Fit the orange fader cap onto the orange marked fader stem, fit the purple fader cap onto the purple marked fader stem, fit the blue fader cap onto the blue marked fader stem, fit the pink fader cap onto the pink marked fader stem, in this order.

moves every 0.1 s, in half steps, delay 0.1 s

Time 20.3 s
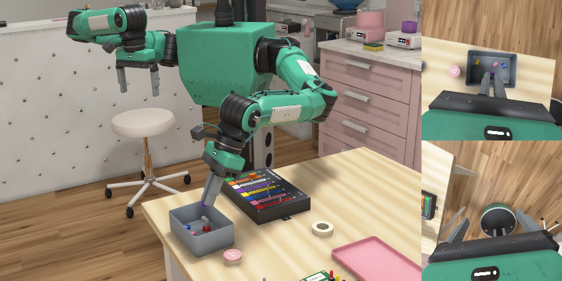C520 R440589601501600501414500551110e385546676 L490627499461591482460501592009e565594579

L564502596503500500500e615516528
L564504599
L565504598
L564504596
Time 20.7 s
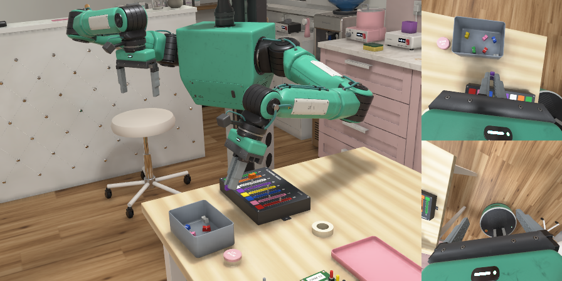C520 R440589601501600501414500551110e385546676 L504628518461591482459500591009e592598585

L560510589
L550518576500500500500
L537524556
L518526530
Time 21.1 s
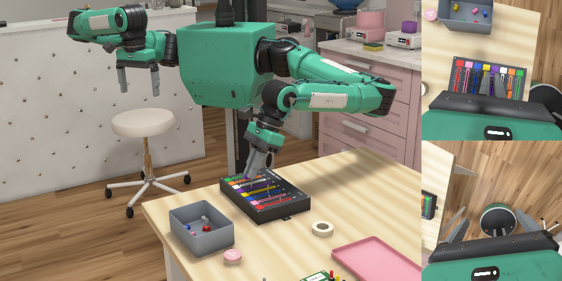C520 R440589601501600501414500551110e385546676 L516631535462591482459501591009e611599595

L504520510
L499510501
hold
hold
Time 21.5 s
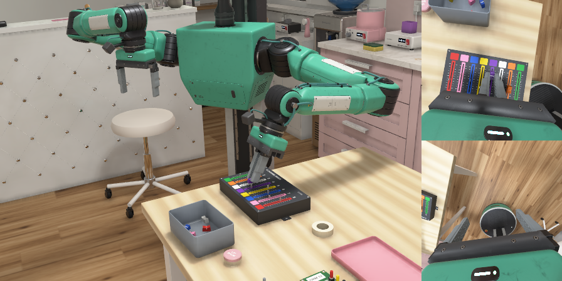C520 R440589601501600501414500551110e385546676 L517634537461591483459500591009e615599597

hold
L498500504
L498504504
L497504503
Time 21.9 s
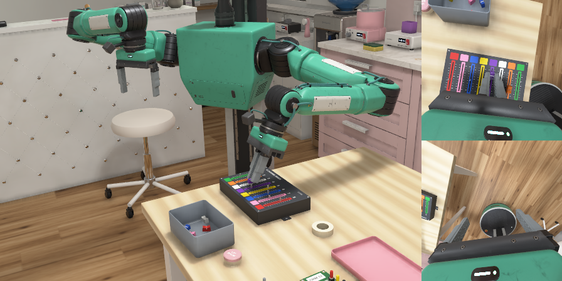C520 R440589601501600501414500551110e385546676 L517635538461591483459500591009e615599598

L499504501
L500506503
L500506503
L500510503
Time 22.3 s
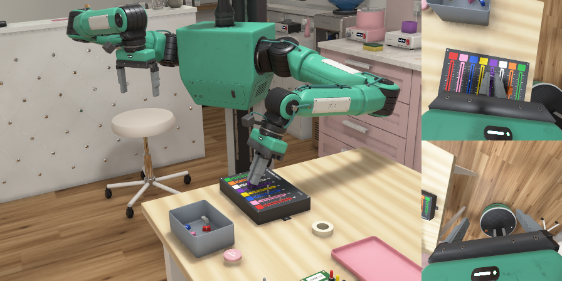C520 R440589601501600501414500551110e385546676 L517636537461590482459500591009e615600598

L498512504
L498516504
L498520504
hold
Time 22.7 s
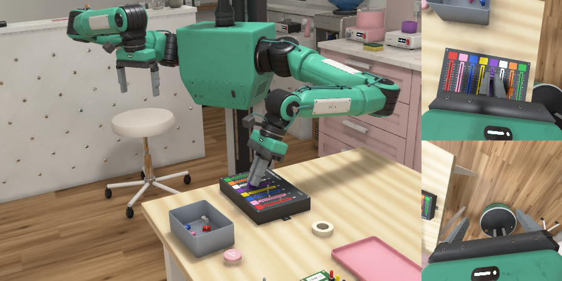C520 R440589601501600500414500551110e385546676 L517637537461590482459501591009e615600598

hold
L500512503
hold
L500510503
L500504503
L498498504
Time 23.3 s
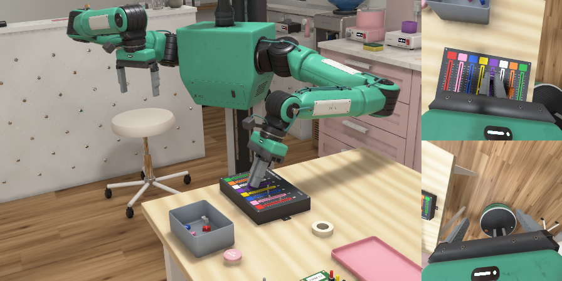C520 R440589601501600500414500551110e385546676 L517638537461590482459501591009e615600598

L498496504
hold
hold
hold
hold
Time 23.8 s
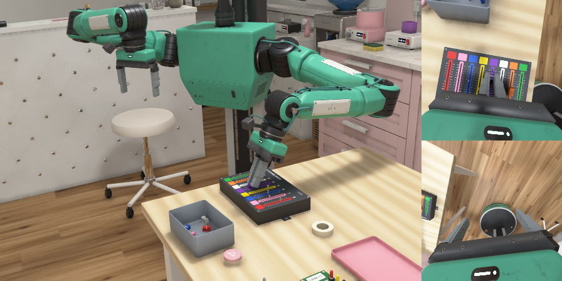C520 R440589601501600501414500551110e385546676 L517638537462591482459500591009e615600598

L498496504501500501510
L500496503501500501504
L500496503
hold
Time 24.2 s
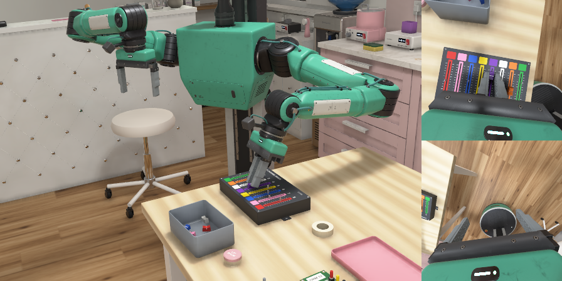C520 R440589601501600501414500551110e385546676 L517638538461591483459500591013e615600598

L499484501499498499500
L497460500500496497500
L482448487503492497500e464486474
L457454464509482495500
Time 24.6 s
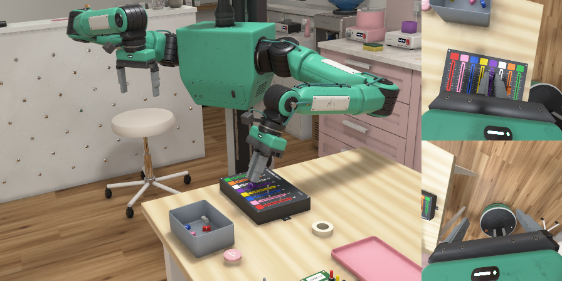C520 R440589601501600501414500551110e385546676 L516633537462591482457500590013e614600597

L435470446510474493500
L425488439512472492500
L425500436512472492500
L427502437513472493500
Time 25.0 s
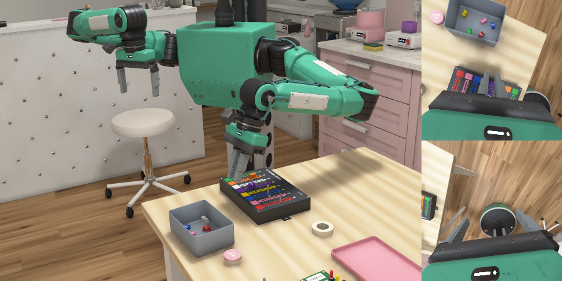C520 R440589601501600501414500551110e385546676 L503628525470594484442495581013e596599587

L425502439511472495500
L424502437511472495500e371476474
L425502439511472495500
L427500440510474496500
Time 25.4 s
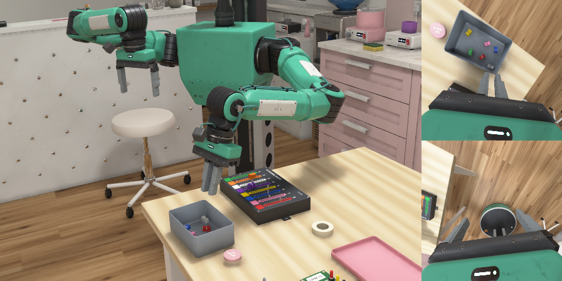C520 R440589601501600501414500551110e385546676 L487629511477597489426490567013e570596580

L438502452509478497500
L454500463506482497500
L475500480504488499500
L490498493
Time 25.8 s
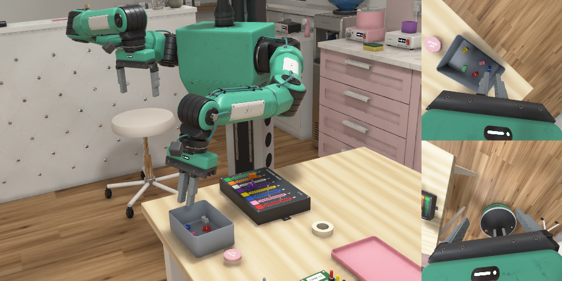C520 R440589601501600501414500551110e385546676 L475630501481598492417488555013e544589579

hold
L503498503497500500500
hold
hold
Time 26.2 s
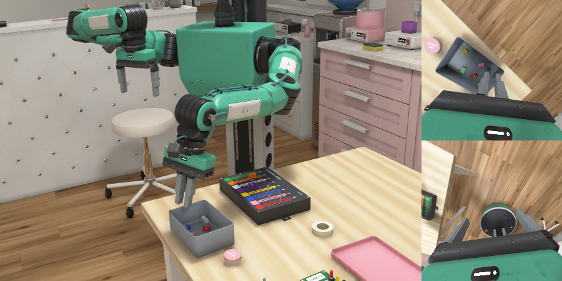C520 R440589601501600501414500551110e385546676 L474630501481598492417488554013e540588580

hold
L501522504
L503546503
L503554503
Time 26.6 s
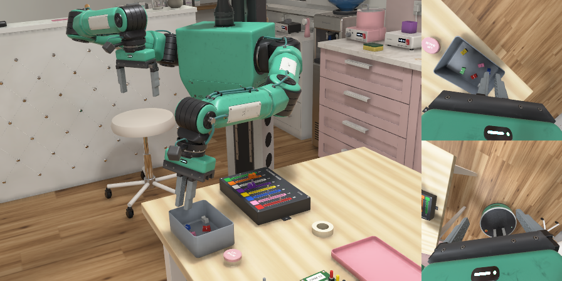C520 R440589601501600500414500551110e385546676 L475633501481598492417488554013e540589580

L501542504
L498528507
L497520508
L498516507
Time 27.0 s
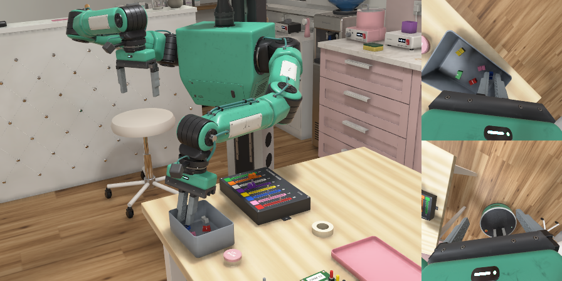C520 R440589601501600501414500551110e385546676 L475642501481598492417488554013e541594580

L500516506
L501516504
L501516504
L500508503
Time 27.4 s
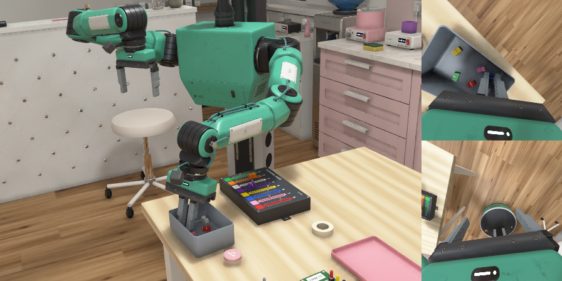C520 R440589601501600501414500551110e385546676 L475646501481598492417488554013e541597580

hold
hold
hold
L501500504500500500486
hold
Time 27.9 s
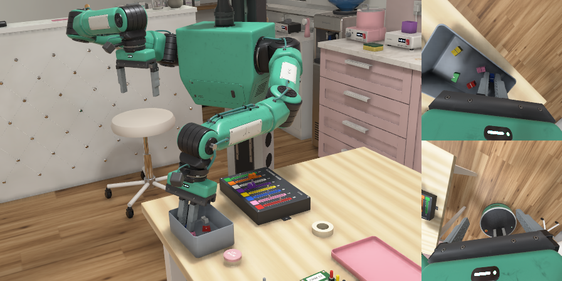C520 R440589601501600501414500551110e385546676 L474647501481598492417488554013e541597581

hold
hold
L500484503
L503456500
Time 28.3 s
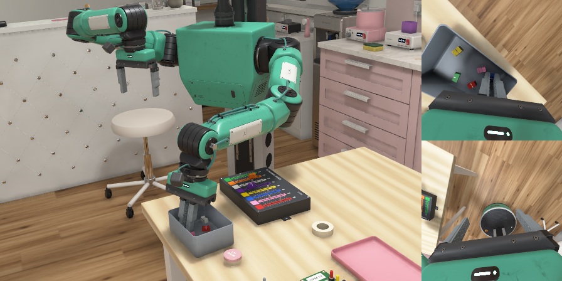C520 R440589601501600501414500551110e385546676 L475647501481598492417488554010e541597581

L507424502500502500500
L514404509499506499500e510450496
L536416524497512497500e547470491
L570450539496522496500e594500491
